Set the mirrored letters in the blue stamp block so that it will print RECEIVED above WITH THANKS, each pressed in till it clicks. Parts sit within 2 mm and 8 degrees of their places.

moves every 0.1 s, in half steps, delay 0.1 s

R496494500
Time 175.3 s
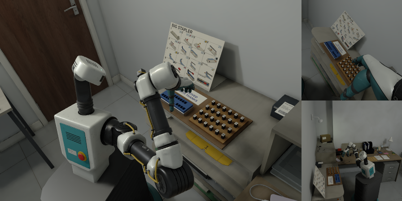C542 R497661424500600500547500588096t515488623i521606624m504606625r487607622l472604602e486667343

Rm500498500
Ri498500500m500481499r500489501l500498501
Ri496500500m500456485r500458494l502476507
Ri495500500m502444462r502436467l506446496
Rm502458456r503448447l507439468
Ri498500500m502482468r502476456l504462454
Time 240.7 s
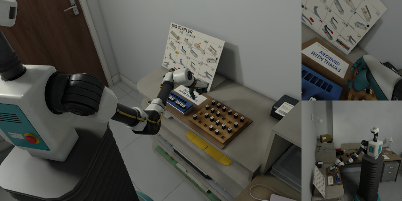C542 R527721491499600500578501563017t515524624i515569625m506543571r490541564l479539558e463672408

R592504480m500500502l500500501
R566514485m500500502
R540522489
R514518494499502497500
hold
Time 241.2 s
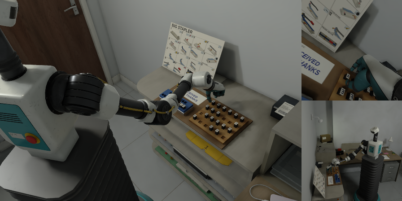C542 R546725486499600500578501563017t515524624i515570625m506543574r490541565l479539559e474664411

R496498500
hold
hold
hold
R496508498t500505500i500496500
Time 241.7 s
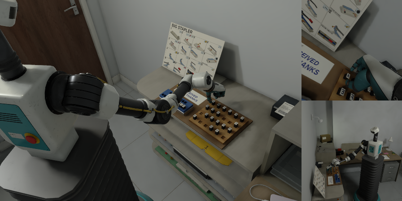C542 R546726486500600500578500562017t515524624i515570625m506543574r490541565l479539559e474664412

R496520498
R496520498t500505500i500495500
R498510499t500504500i500495500
R498502499t500504500i500495500
Rt500504500i500495500
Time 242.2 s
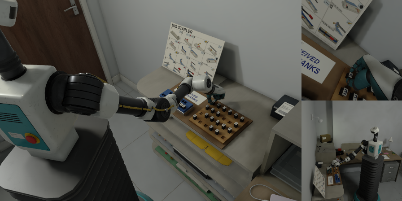C542 R546730487500600500578500562008t515530624i515564625m506543574r490541565l479539559e473663414

Rt500504500i501495500
Rt500504500i501495500
Rt500503499i500496499
R496496498t501508497i501492497m500500497r500500498l500501498
Rr500500497l501500497
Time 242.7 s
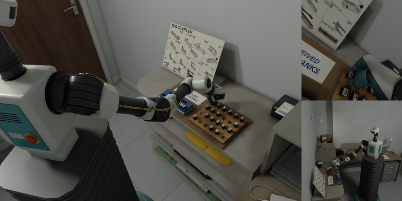C542 R546730487500600500578500562004t515533625i515560626m506543574r490541565l479539559e473662414

Rt501510497i502491497m500500497l501500497
Rm500500497r500500497l501501497
R497494496m500500497r500500497l501500498
Rm500500497l500500498
Rm500500497r500500497l500500498
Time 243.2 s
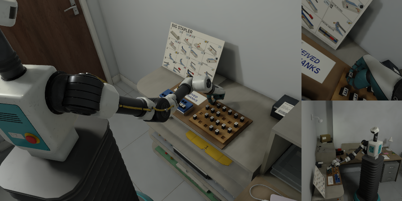C542 R546730486500600500578500563003t515533624i516560625m506544569r490541561l480539555e473663414

hold
Rm500500497r499501497l500501498
R496488498t501508498i500493498m500500497
R496474498t501506499m500501498r499501499l500501499
R487468504i500495499m500501500l500501500
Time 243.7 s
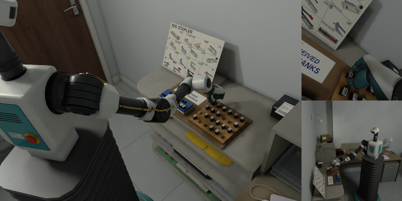C542 R546729486500600500578500562004t515533624i516560625m506544565r490541557l479540552e473663413

R467476517t501505499m500500502r500501502l500500501
R441484530i501495499m500500503r500500502l500500502
R423486539t501504499r500500503
R410484543t500504499m500500502l501499502
R403482544m500500502
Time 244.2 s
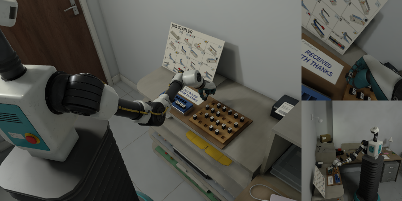C542 R533725493500600500578500562004t516533624i516561626m507544567r490542560l478541554e468667413

R398480544496500498500i500495499r500499501
R396480545490500497500t500504499i500496499l500500501
R392482543484502496500m500500501r500500501
R387488536482502495500r500500501
R393492524482502495500
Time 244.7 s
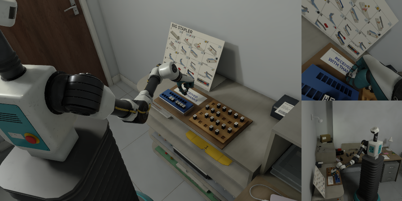C542 R507721505502600492579503562004t515533625i515561626m507544569r490541561l478540556e452669421

R401496512482502495500
R421498495482502495500
R443502480482502495500
R467504476486502497500
R484504483492502498500
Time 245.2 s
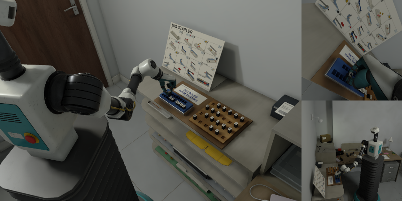C542 R487721505506597476580509559004t515533625i515561626m507544569r490541562l478540556e437668427

R496500491
hold
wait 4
R500496500
hold
hold
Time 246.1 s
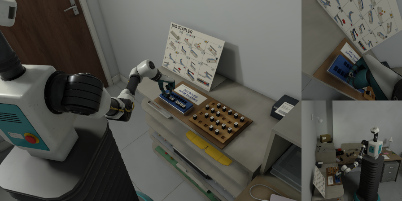C542 R486722503506596474581510558004t515533624i515561626m507544569r490541562l478540556e435668426

hold
R496502495503492499500
R495506493506486497500
R497506494504488497500
R496502498
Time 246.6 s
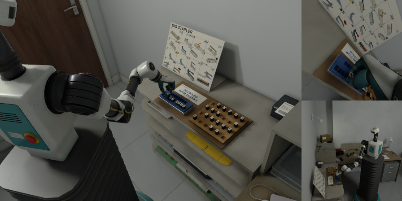C542 R486723503509597476578508562004t515533625i515561626m507544569r490541562l478540556e435670424

R499498506
R500498509
R500498509502500501500
R499498502506500501500
R501500494515502506500
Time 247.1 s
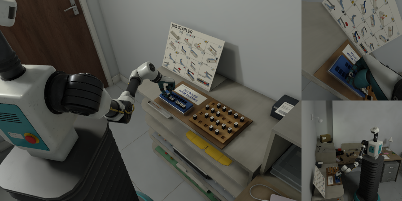C542 R486723504509597477576508564004t515533624i515560626m507544569r490541562l478540556e435669425

R503502486524502510500
R505502482529500513500
R502502483530500511500
R501500489519500507500
hold
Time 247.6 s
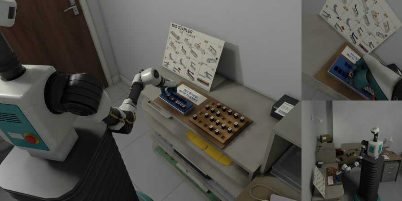C542 R487725502501600497576501565004t515533624i515560626m507544569r490541562l478540556e436676414

hold
hold
hold
R496498498t500505499i501494498m500500501l501500501
R496502498t501510497i502489496m500499500l501500500
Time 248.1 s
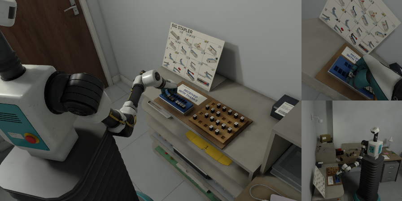C542 R487725502500600500576500565004t515533624i515560626m507544569r490541562l478540556e436677412

R496514498t502515495i503485494m500500497r500501498l500501498
R497520496r500500497l500500498
R497518496i502486495m500500497r500500497l500501498
Rm500500497r500501497l501501498
Rm500500497r500501497
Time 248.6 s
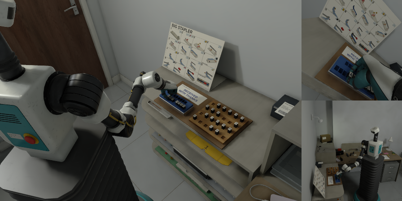C542 R487726502500600501576499565003t515533624i516559625m507544567r490541560l478540554e436677412

Rl500501498
R497512496t501511497i502490497
R497502496t500504499i500497499m500500501r500500501l500500501
R499488497t500499500i500501500
R502466496t500497500i499503500
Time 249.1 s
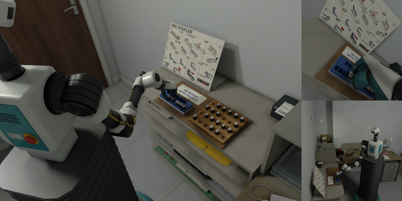C542 R487726502500600500576500565004t515533624i516560625m507544565r490542558l478542552e436677412

R509448491t500495500i500504500
R535456466t500492500i500508500m500499503r500500502l501498503
R563480438500502500500t500494500m500498504l500498503
R583496422m499500507r500497504l500500503
R588500422m499501506r500498504l500500503
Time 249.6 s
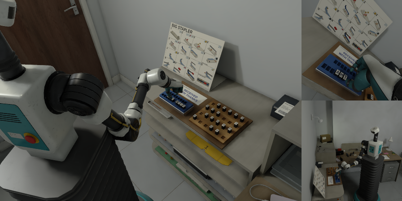C542 R496719493500600500577500564016t515525624i516568625m507543568r490542560l478540556e441679407

R585502422l500500502
R584500424m500500502r500500502
R583500422i499500500m500500501r500500502l500500501
R585500422501502498500m500500501
R585502422
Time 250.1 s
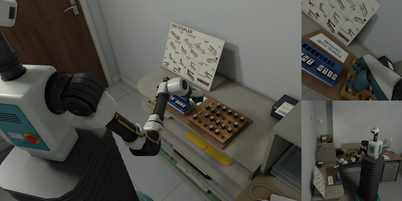C542 R519720473500600500577500564017t515524624i515569625m506543574r490540565l478540558e461679388

R584502424r500501501
R585502422l501499501
R578504428
R560514445500502500500
R535524466
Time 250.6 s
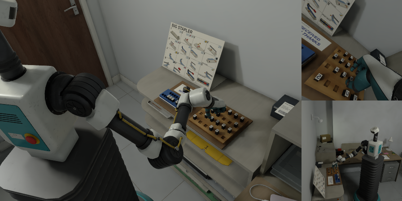C542 R541722453500600500577500563017t515524624i515569625m506543574r490540566l479539560e480669368

R515520485
R504508497
hold
R497498501
hold
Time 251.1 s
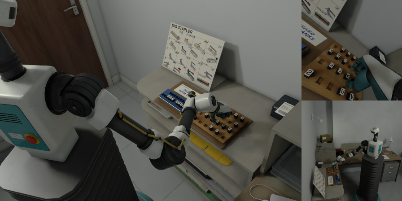C542 R544726450500600500578500563017t515524624i515569625m506543574r490541566l479539560e482667366

hold
R497510501t500504500i500495500
R497524501
R497522501t500504500i500495500
R497512501t500504500i500495500
Rt500504500i501495500
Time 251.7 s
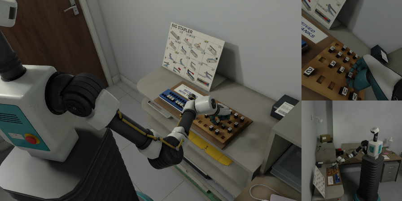C542 R544730450500600500578500563011t515528624i515565625m506543574r490541566l479539560e480669368

R498500499i501495500
Rt500504500i501494500
Rt500504500i500496500
Rt500502500i500497499
Rt501506498i501493497m500500498r500500498l500500498
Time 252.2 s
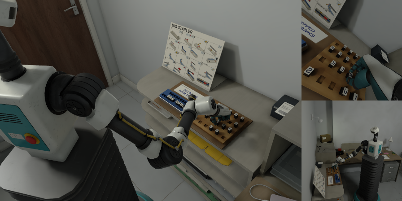C542 R544730450500600500578500563005t515532625i516560626m506544574r490541566l479539560e480669368

Rt500508497i501491496m500500497r500500497
Ri501492497l501500497
R497498501t500509498i501491498m500500497r500500497
Rt501509498m500500497r500500497l501501497
Rm500500497
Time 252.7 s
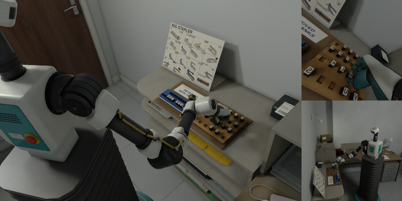C542 R544731450500600500578500563004t515533624i516559626m506544571r490540562l479539556e480669368

Rm500500497r500500497l500500498
Ri502490497m500500497l500500498
Rm500500497r500500497l500500498
R497490501t500507498i501492497m500500497
R497476501t501505499i501493498r499501499l500501499
R501470512i501494498r499502500l500501500
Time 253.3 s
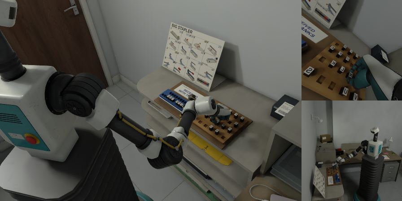C542 R544730450500600500578500563004t515533624i516559626m506544566r491540558l479540553e480669368

R509476531t501504499m500500501l500501501
R503486551t500504499i500495499m500500502r500501502l500500502
R486492562i500496499m500500503r500500502
R463494571
R445496575m500500502r500499501l501499501
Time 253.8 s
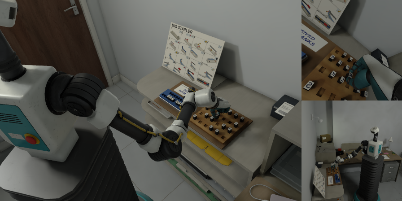C542 R544726459500600500578500563005t515532624i516559626m506544567r490542560l478541554e479670377

R433496578m500500502r500499501l501499501
R428496582
R426492586t501504499r500500501l500500501
R427486588i501496499
R427480584
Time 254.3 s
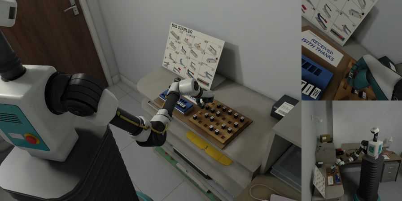C542 R528725480500600500578500563005t515532624i516559626m506544569r490541561l479540555e466675397

R425476580t500503499
R418478577496502498500
R411482571488502496500
R406490564484502496500
R404494554482502495500
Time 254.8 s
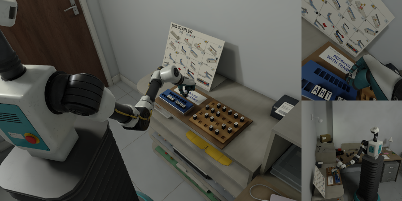C542 R508721502501600497578501562005t515531624i516559626m506544569r490541562l478540556e451672417

R411498537483502494500
R419498521483502494500
R434500502482502495500
R451502486482502495500
R471502478486502497500
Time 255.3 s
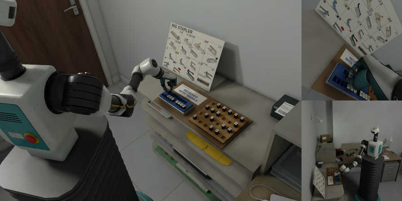C542 R487721510505598480580508560005t515531624i516559626m506544569r490541562l478540556e437665429

R487502482
R494500490
hold
hold
hold
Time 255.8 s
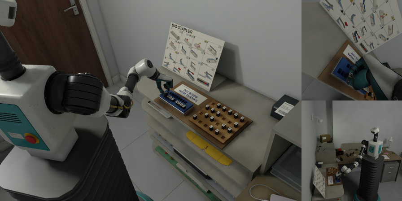C542 R483722507506596474580511559005t515531624i516559626m506544569r490541562l478540556e434666429

R498500499499506497500
R499504497500512496500
R499504497502510496500
R500502500
R500500504
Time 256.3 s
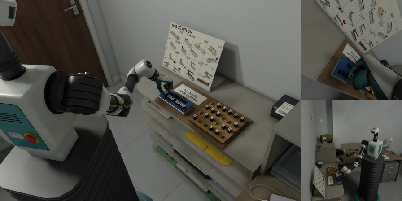C542 R483723507507596474584509554005t515531624i516559626m506544569r490541562l478540556e434665430

R500498509
R499498506
R499500502504500502500
R501500494516502504500
R501500485529502506500
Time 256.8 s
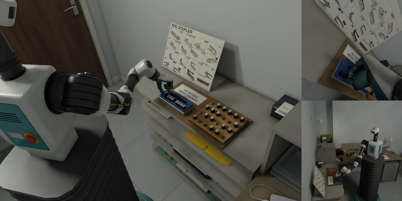C542 R484724508506597476584508554005t515531624i516559626m506544569r490541562l478540556e435664431

R501502480534500509500
R500502482534500509500
R499500488522500505500t502504500i500497499m500500501r500500501
R498498495
hold
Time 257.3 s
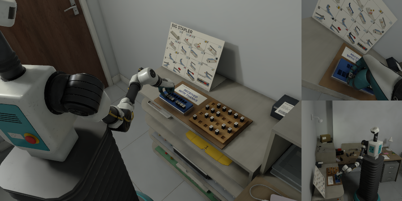C542 R484725506500600500584500555005t515531625i516559626m506544570r490541562l478540556e434674417

R498496499500500500500
hold
hold
hold
hold
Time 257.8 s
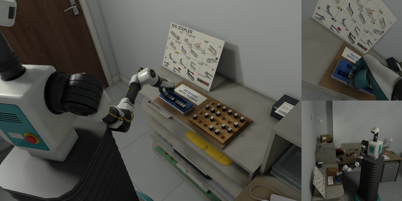C542 R484725506500600500584500555005t515531625i516559626m506544570r490541562l478540556e434674417

R498498499t501508498i501493498
R498502499t502513496i502488496m500500498r500500498l500500499
R496514498t502516495i502486495m500500497r500500497l501501498
R496522498i502486495
R496520495t502516495i502485495m500500497r500500497l501501498
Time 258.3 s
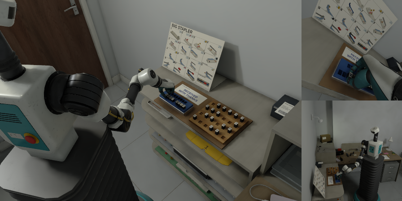C542 R484726506501600501584499555004t515532624i516558625m506544568r490541560l479540555e434674417

Rm500500497l500500498
Rm500500497r500501497l500500498
hold
Rt502512497i502489497
R496504498t501504499i501496499r500500501
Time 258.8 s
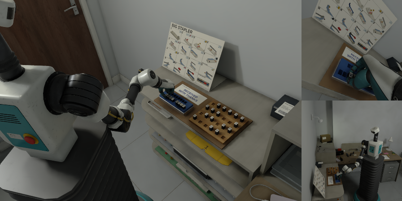C542 R484726506501600501584499555004t515532624i516558626m507544564r490542557l479541552e434674417

R498488499t500499500i500501500m500500501r500499501l500500501
R501468498t500497500i500503500
R509450491t500495500i499505500
R535458466500498500500t500491499i499511499m500500502r500499503l500499503
R564480441500496500500t500494500i499509500r500499506l500499504
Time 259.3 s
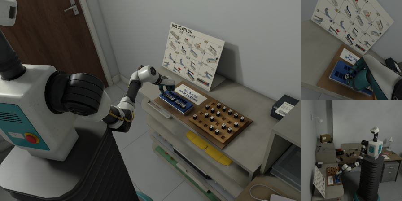C542 R486720505500600500584500555010t515528625i516562626m507544565r490541558l478541553e434675417

R583498426500496500500t500497500m500497505
R589502424500496500500t500501500i500501500m500498505r500500504l500500503
R589502424500496500500
R585502427500496500500m500500502r500500502
R585502427m500500502l501499502
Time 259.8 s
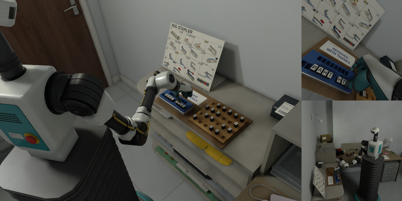C542 R505720488500600500582500557017t515524624i515569626m507542571r490540564l478540558e449679402

R585502427498496499500m500501502
R585502427
R579504430500496500500
R559514447500496500500m499501501
R534524468501496498500
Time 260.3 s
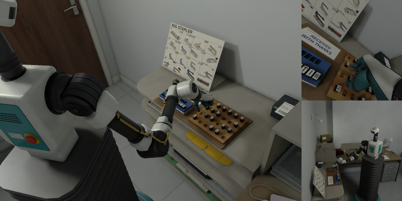C542 R529722467500600500580500560017t515524624i515569625m507543573r491540566l479539559e469676383

R514520487501496498500
R505508496
R499498502500498500500
R497498501
hold
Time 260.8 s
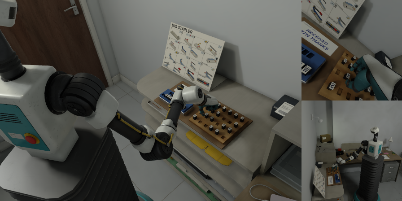C542 R533726464500600500578500563017t515524624i515569626m506543574r491540566l479539559e472675379

hold
R498512499t500504500i500495500
R498524499
R498522499t500504500i500495500
R497510501t500504500i500494500
R497502501i500494500
